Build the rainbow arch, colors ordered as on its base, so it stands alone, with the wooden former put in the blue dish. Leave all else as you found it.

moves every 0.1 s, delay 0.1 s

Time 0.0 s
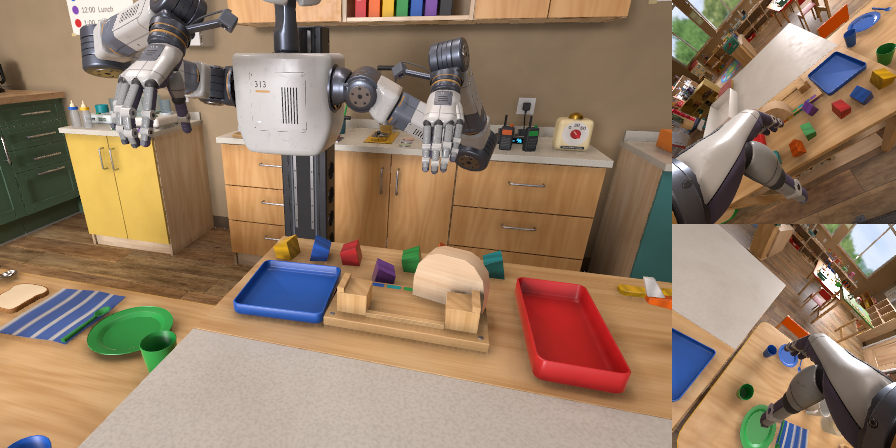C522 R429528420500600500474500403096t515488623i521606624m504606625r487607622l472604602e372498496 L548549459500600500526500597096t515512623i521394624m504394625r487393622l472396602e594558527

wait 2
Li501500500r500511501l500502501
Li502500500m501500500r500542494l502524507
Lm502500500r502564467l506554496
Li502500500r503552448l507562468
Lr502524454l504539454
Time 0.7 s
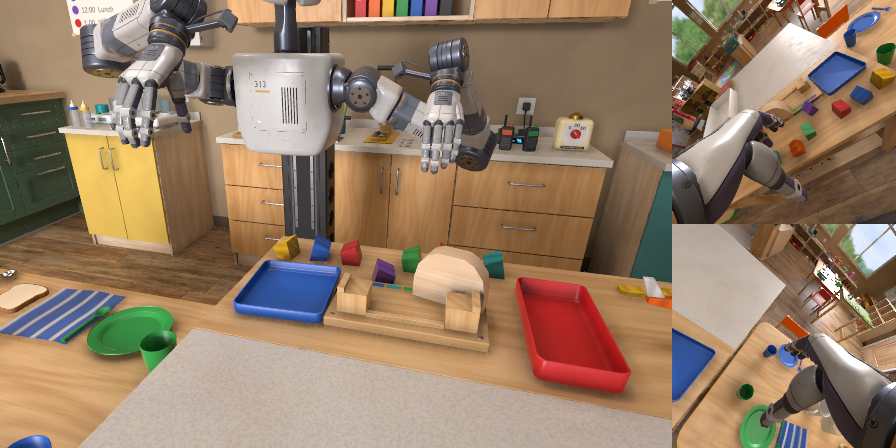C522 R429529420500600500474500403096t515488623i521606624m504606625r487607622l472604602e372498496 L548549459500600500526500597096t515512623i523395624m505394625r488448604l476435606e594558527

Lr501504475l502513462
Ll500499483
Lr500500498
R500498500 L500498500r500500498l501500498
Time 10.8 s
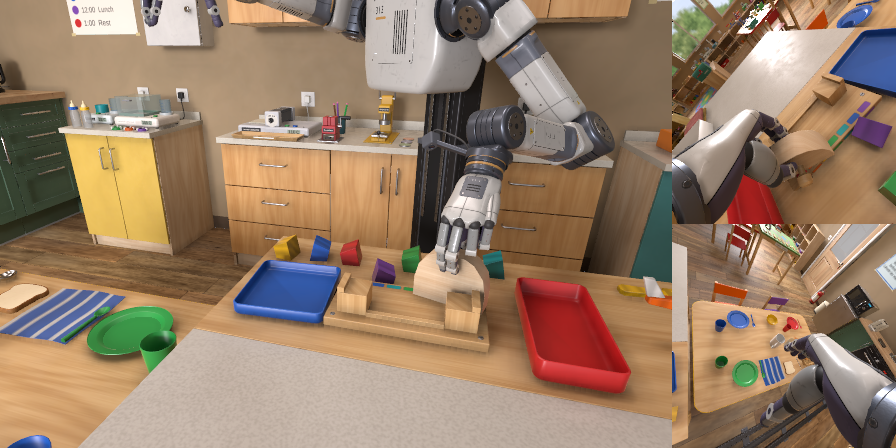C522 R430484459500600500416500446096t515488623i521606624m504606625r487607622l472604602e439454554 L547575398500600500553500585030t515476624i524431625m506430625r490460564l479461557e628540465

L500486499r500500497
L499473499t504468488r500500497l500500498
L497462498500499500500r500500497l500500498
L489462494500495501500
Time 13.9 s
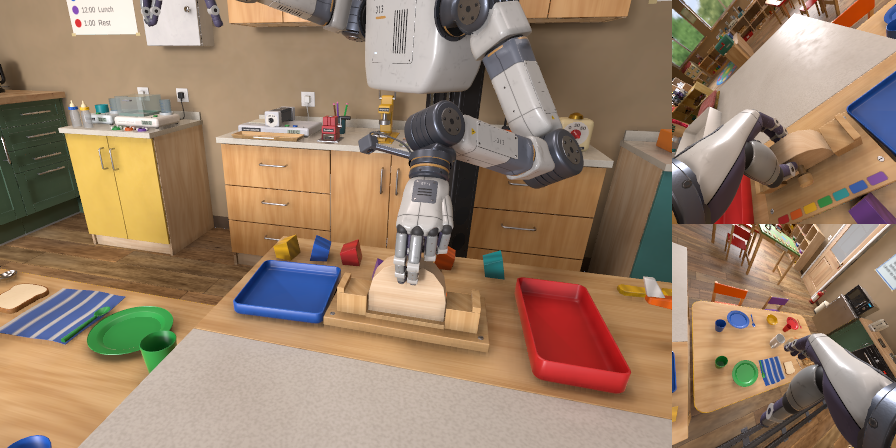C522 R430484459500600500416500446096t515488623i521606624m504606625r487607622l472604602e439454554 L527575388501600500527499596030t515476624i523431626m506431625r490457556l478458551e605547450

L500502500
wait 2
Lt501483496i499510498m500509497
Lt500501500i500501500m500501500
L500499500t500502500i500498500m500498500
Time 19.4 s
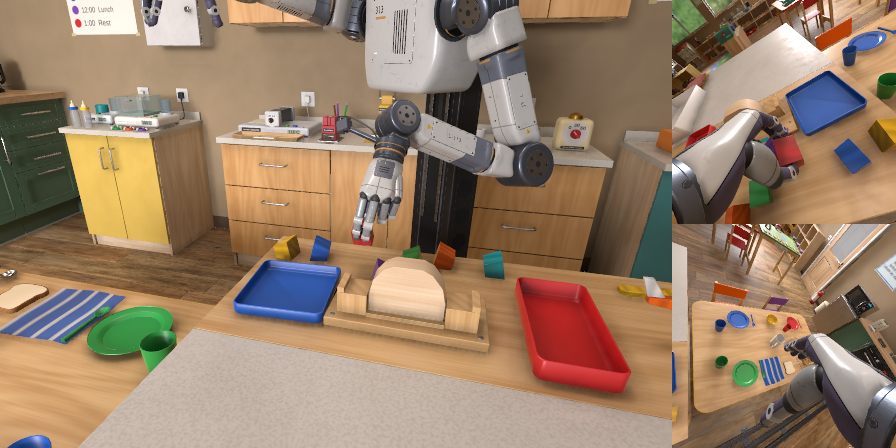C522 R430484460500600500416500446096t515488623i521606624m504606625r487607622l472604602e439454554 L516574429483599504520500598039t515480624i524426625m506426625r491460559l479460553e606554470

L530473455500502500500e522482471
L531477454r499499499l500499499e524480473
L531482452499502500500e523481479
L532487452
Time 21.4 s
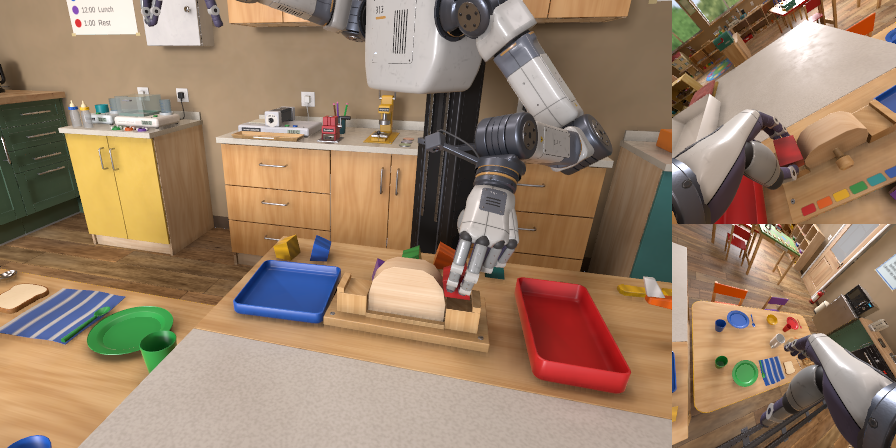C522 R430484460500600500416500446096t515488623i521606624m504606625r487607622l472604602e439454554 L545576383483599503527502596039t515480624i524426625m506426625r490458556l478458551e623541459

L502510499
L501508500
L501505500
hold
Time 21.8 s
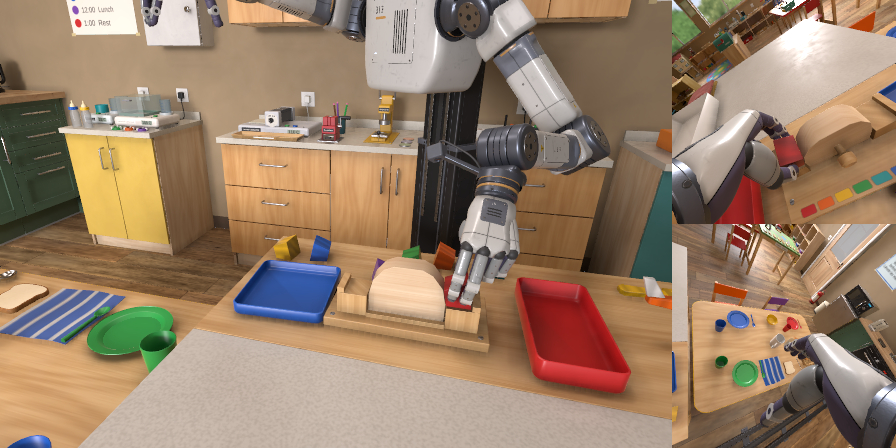C522 R430484460500600500416500446096t515488623i521606624m504606625r487607622l472604602e439454554 L546579383483599503528502596039t515480624i524426625m506426625r490458556l478458551e623542460

hold
Lt501487498i500507499m500507498r500499500
L500500500t500496500i500502500m500502500
L500499500t500501500i500499500m500499500r500501500
L500497500t500503500i500497500m500497500r500501500
L501491500t500505500i500495500m500495500
L501484500t500517500i500483500m500483500r500501504l500502503
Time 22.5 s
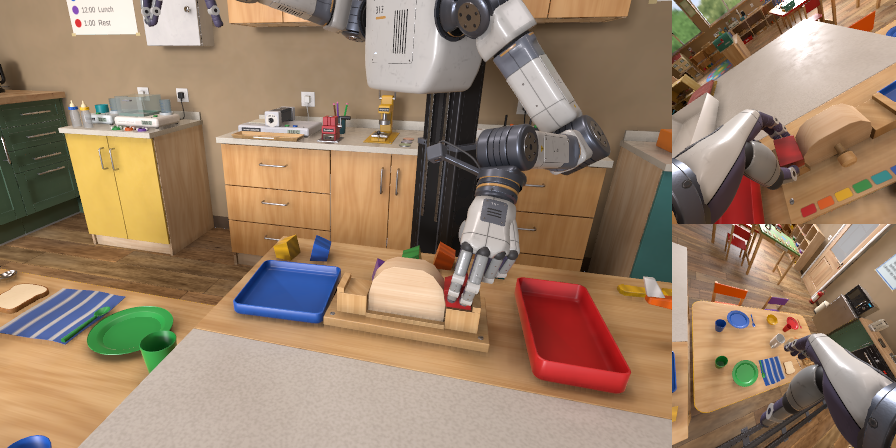C522 R430484460500600500416500446096t515488623i521606624m504606625r487607622l472604602e439454554 L546578383483599503528502596044t515483624i524424625m506424625r490458556l478458551e623542460

L500474503t500515500i500485500m500485500l500501503
L496467508499498499500i500490500r500501507l501502506
L486468522499496497500t500503500m500497500l501501503e495500492
L475474535499493495500r500500504l500500502e486506492
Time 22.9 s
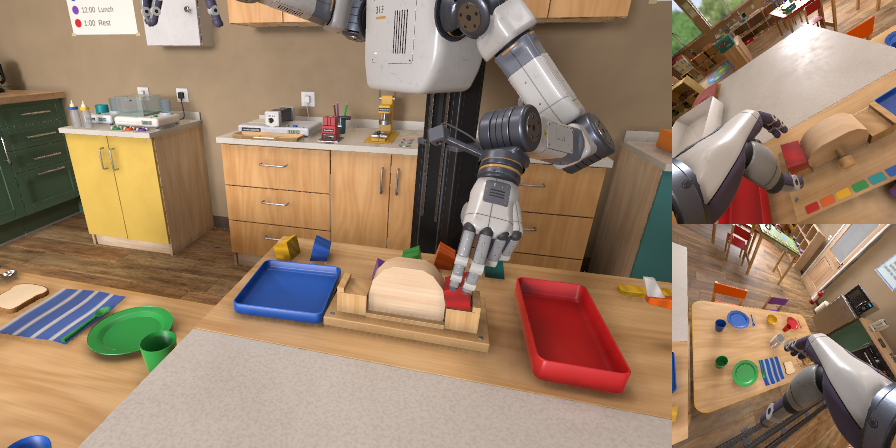C522 R430484460500600500416500446096t515488623i521606624m504606625r487607622l472604602e439454554 L545569385484599502526503596074t515498624i524409626m506409625r490460562l478460555e623541458

L467485544500492494500r500500502l500500502
L465494546500491494500r500500502
L466506545501492494500r500500502
L468516544501492494500l500500501
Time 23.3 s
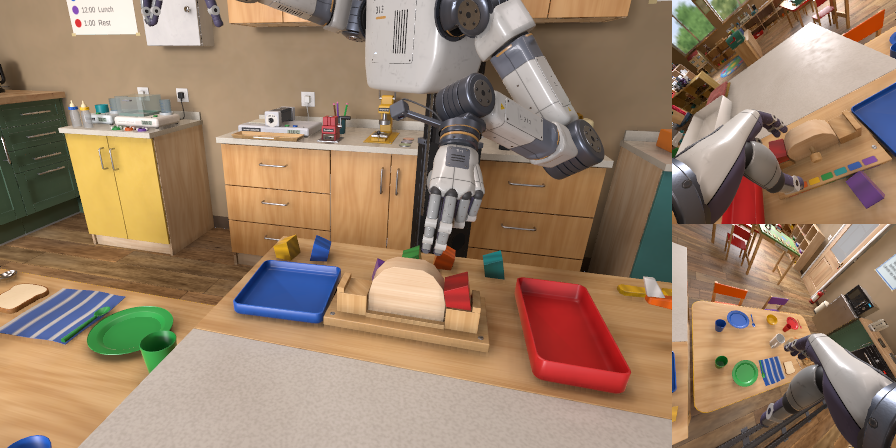C522 R430484460500600500416500446096t515488623i521606624m504606625r487607622l472604602e439454554 L536563398490599500518502598074t515498625i524409626m506408625r490460565l478460558e616544456

L471525540501493494500l500500501
L474529535500494495500
L480528526500495496500e481511511
L487524517l501501501e489507509
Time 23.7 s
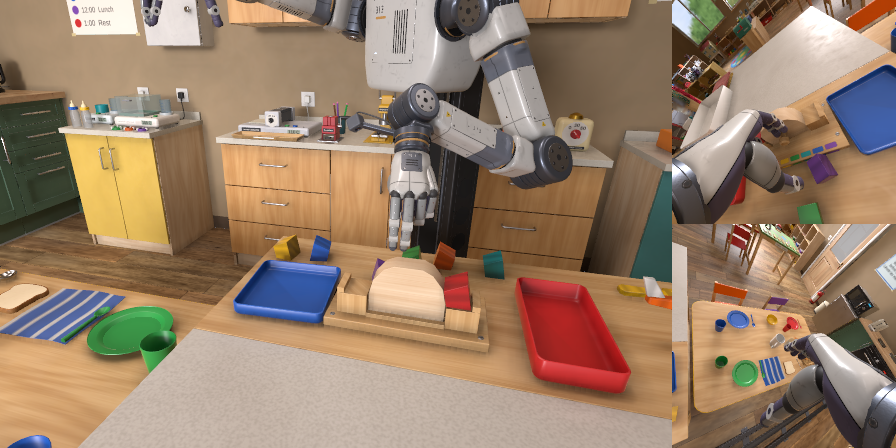C522 R430484460500600500416500446096t515488623i521606624m504606625r487607622l472604602e439454554 L524572415498600499507501600074t515498625i524409626m506408625r490460566l478460559e602553461

L494517508
L498511503501500500500
L500505500
hold
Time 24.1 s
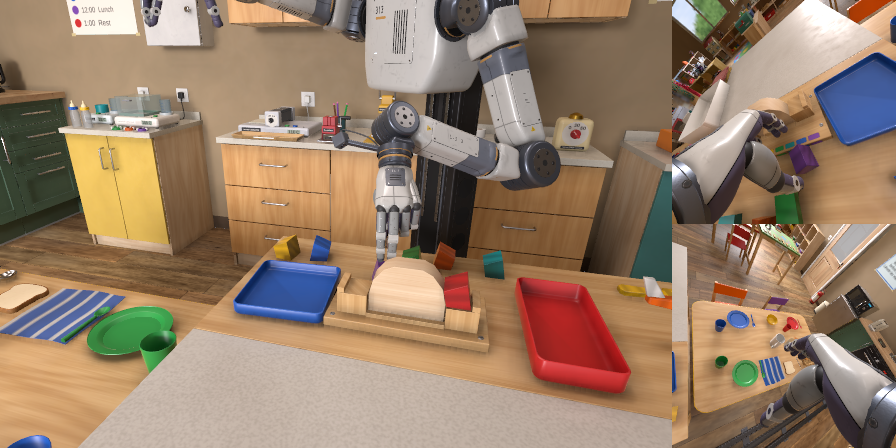C522 R430484460500600500416500446096t515488623i521606624m504606625r487607622l472604602e439454554 L522578418500600500505500600074t515498625i524409626m506408625r490460566l479461560e601554463

hold
hold
L500510500t500491500i500509500m500505500
L500521500
L501528501t500497500i500503500m500505500
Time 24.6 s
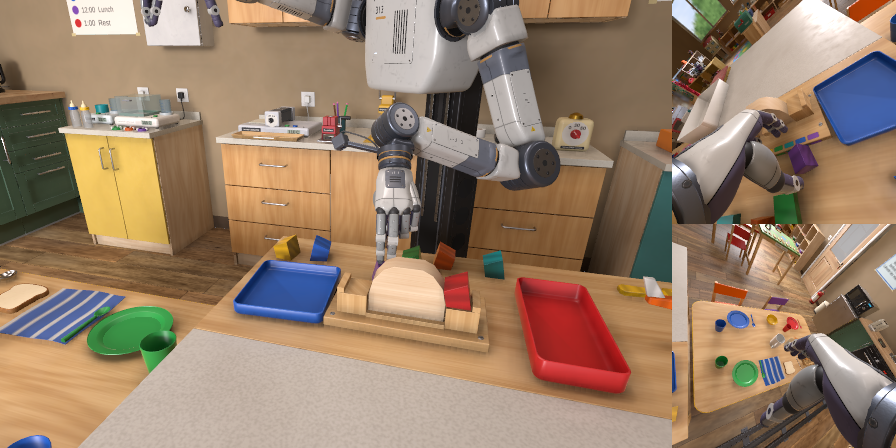C522 R430484460500600500416500446096t515488623i521606624m504606625r487607622l472604602e439454554 L521581418499600500505500600067t515494625i524413626m506411625r490460566l479461560e602554464

L500526500t500498500i500502500m500505500
L500520500t500500499m500501500
L500513500t500494499i499505499m500502499r500500499l500500499
L500506500t499500500i500501500m500502500r499500500l500499500
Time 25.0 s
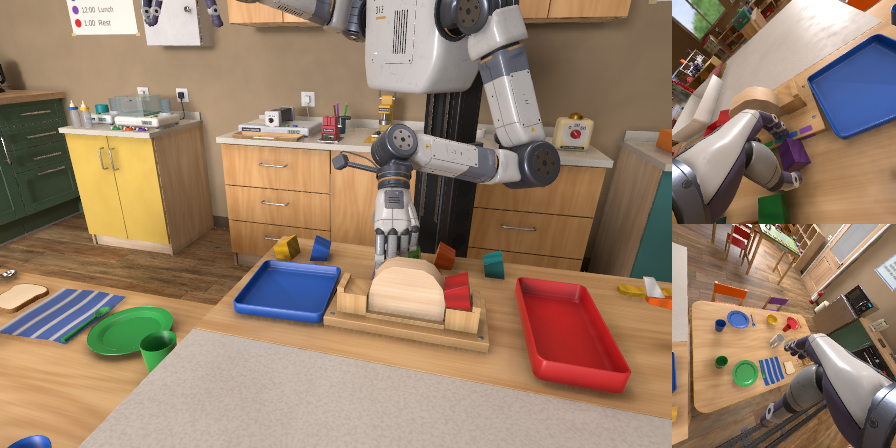C522 R430484460500600500416500446096t515488623i521606624m504606625r487607622l472604602e439454554 L522590418500600500505500600059t515490624i524417626m506415625r490460566l479461560e603554466

Lt500493500i500504500m500507499r500500499l500500499
Lt500501500i500499500m500502500r500500501l500500501
L500500500500500499500i500499500
hold
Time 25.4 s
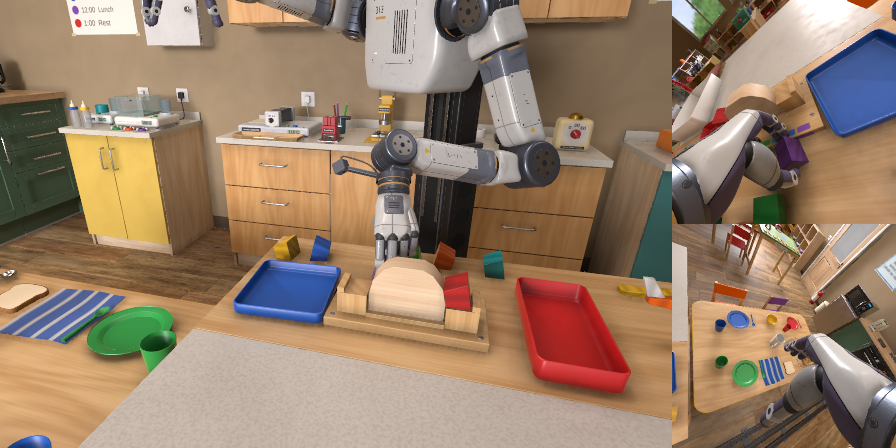C522 R430484460500600500416500446096t515488623i521606624m504606625r487607622l472604602e439454554 L522591418499600500505500600052t515487624i524420625m506419625r490460566l479461559e603554467

hold
hold
Lt500488500i500512500m500512500
hold
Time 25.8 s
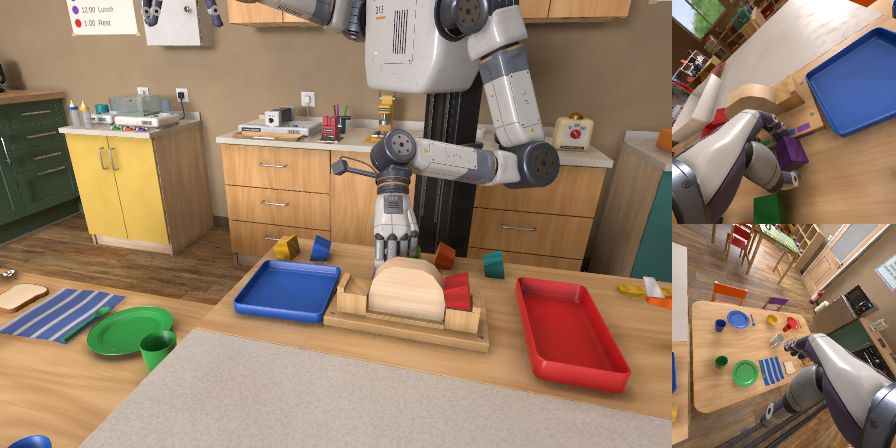C522 R430484460500600500416500446096t515488623i521606624m504606625r487607622l472604602e439454554 L522591418500600500505500600052t515487624i524420626m506420625r490460567l479461560e603554466

Lt500488500i500512500m500512500
Lt500501500i500501500m500499500
Lt501493499i499503499m500502499r500500498l500500499
Lt501486497i499506498m500505498r500500497l501500497
Lt501482496i499508498m499508497
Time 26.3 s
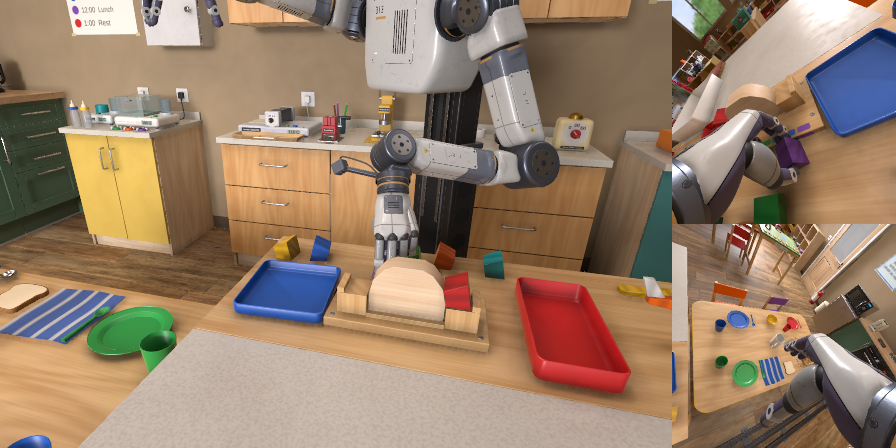C522 R430484460500600500416500446096t515488623i521606624m504606625r487607622l472604602e439454554 L522591418500600500505500600041t515482624i524427626m507426625r490460566l479461560e603554466

Lr500500497
L500494500t501483497i499510498m499509498r500500497l501500497
L500484500m500509498e500498494
L498469495500501500500r500500497e496497487
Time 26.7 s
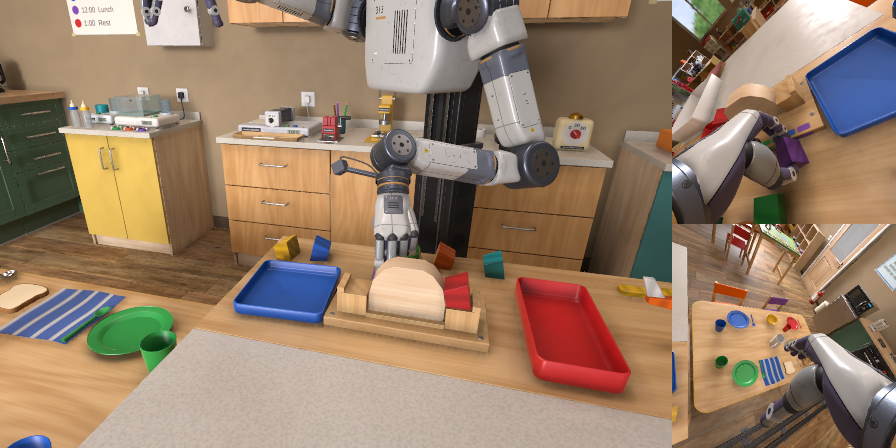C522 R430484460500600500416500446096t515488623i521606624m504606625r487607622l472604602e439454554 L522590418500600500505500600039t515481624i524427625m506427625r490460563l479461557e603554466

L495458488500503500500r500500497l500500498e490496478
L490453477500505500500e484495471
L486452467500507500500r500499497l500500498e480492463
L482462459500509500500
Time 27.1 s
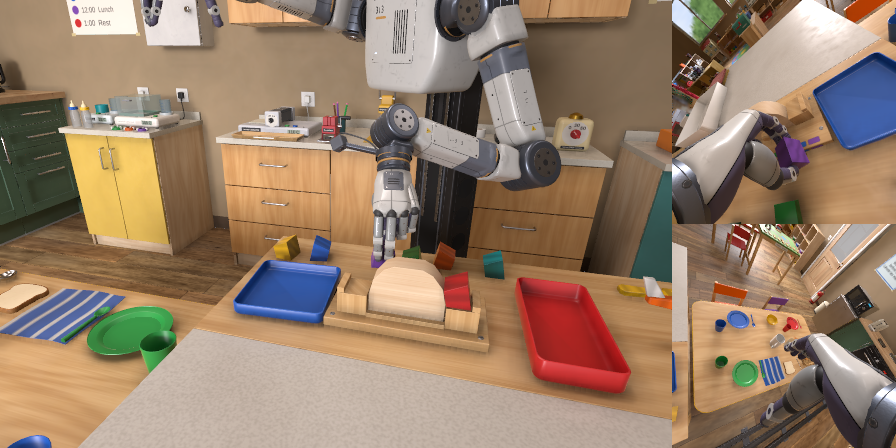C522 R430484460500600500416500446096t515488623i521606624m504606625r487607622l472604602e439454554 L519574413500600500509500600039t515481624i524427625m506427625r491460559l479461554e597552456

L480478453500511500500
L481496456500511500500r499499499l500499499
L485510465500508500500
L491516479500505500500
